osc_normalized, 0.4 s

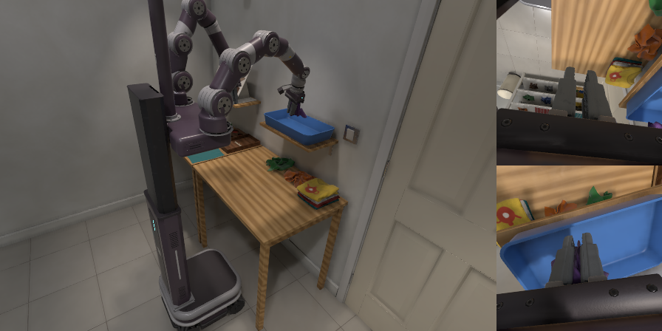R 559 -56 478, 7 26 -96, 0 97 26, 11. L 331 141 508, 0 -31 -95, 100 0 0, 14. Base. Camera -382 -1094 951, 48 72 -50, 84 -54 2

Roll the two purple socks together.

[0.000, 0.000, 0.000, 0.000, 0.000, 0.000, 0.87, 0.000, 0.000, 0.000, 0.000, 0.000, 0.000, 0.69, 0.061, 0.015, 0.000]
